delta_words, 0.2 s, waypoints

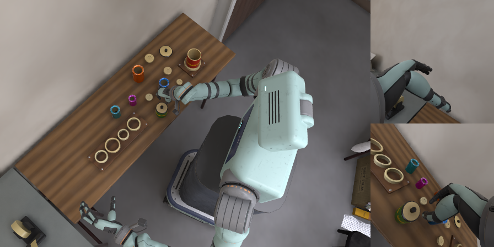R 30 1317 562, 0 100 1, -86 0 52, 14, tips 13 21 104, 13 58 106, 6 37 63. L -178 1067 88, -34 28 90, 90 37 23, 81, tips 13 10 103, 18 -89 104, 3 -89 105. Base. Camera 1448, 9 94 32, 100 -10 0

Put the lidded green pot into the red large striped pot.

R left 6 down 9 near 10 ccw 2 open 1t500500500i500500500m500500500 L away 1 tipaway 0 B500501501
